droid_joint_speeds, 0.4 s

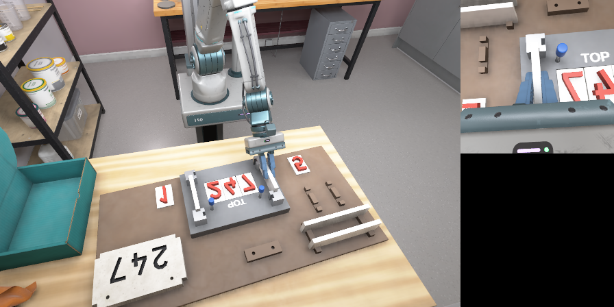R joints -8 22 10 134 38 -18 151, 537 113 90, 63 4 -78, 8 -100 1, 11. Torso joints 529. Base. Camera 953 -95 702, -64 13 -76, 20 98 0

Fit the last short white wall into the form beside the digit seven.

[0.03, 0.05, 0.04, 0.00, -0.05, -0.05, 0.04, 1.00, 0.000, 0.000, 0.000, 0.000]
